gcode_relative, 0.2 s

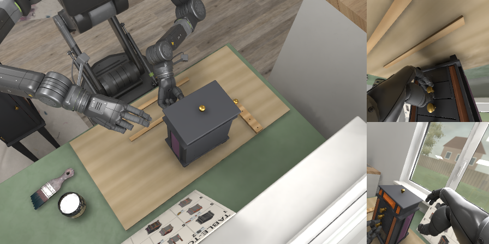R 619 -190 1087, 35 50 -79, 80 29 53, 60, tips 15 9 125, 24 84 125, 7 84 126, -10 40 66, -22 39 59. L 607 -14 895, 100 -4 7, -4 40 91, 10, tips 14 -34 125, 24 -59 126, 6 -58 125, -10 -40 59, -21 -40 53. Base. Camera 1002 -327 1887, -34 26 -90, 59 80 1

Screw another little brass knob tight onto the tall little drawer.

T1 G91 G1 X0.0 Y0.0 Z0.0 A0.0 B0.0 C0.0 S60.3
T2 G91 G1 X0.5 Y0.2 Z-0.1 A22.4 B-1.4 C-0.3 S0.0
T2 M100 (thumb) 0.5 -1.0 -0.5
T2 M100 (index) -0.7 1.3 -1.1
T2 M100 (middle) -0.1 1.1 -1.2
T2 M100 (ring) 0.1 -0.5 -1.0
T2 M100 (little) -0.3 -0.6 -1.3
